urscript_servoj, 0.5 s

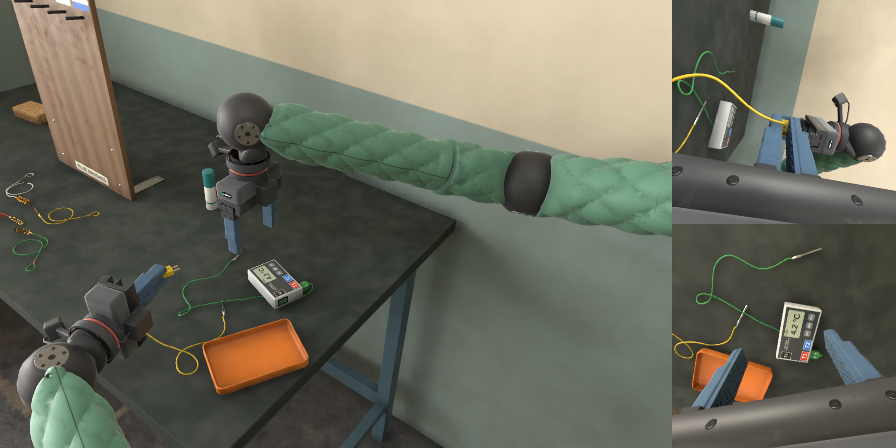R joints 64 29 -53 78 61 -106 41, 938 -218 128, 0 0 -100, -8 -100 0, 84. L joints 55 17 -49 59 133 -55 5, 1002 -52 128, 12 -99 0, 0 -1 100, 7. Torso joints 683. Camera 504 392 679, 34 -74 -58, -90 -44 4
servoj([1.1178, 0.5096, -0.9167, 1.3574, 1.0683, -1.8512, 0.7238]) # right
rq_move(61) # right
servoj([0.9549, 0.2892, -0.8509, 1.0360, 2.3253, -0.9568, 0.0791]) # left
rq_move(239) # left
set_torso([0.683])

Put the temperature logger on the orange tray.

servoj([1.0274, 0.5256, -0.8650, 1.3628, 1.0067, -1.8275, 1.0701]) # right
servoj([0.9551, 0.2888, -0.8502, 1.0346, 2.3256, -0.9579, 0.0784]) # left
rq_move(254) # left
